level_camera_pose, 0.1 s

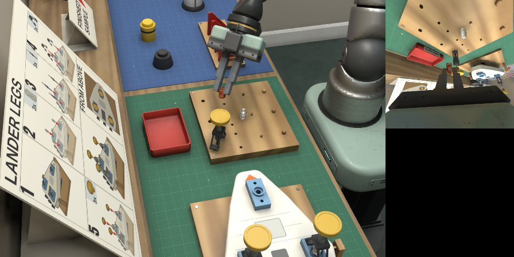R 72 674 765, -29 74 -61, 90 0 -44, 13. Camera 796, 1 72 69, 100 -1 0
R518668441471574439590500456013

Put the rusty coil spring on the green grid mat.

R516677449469575441588500453000
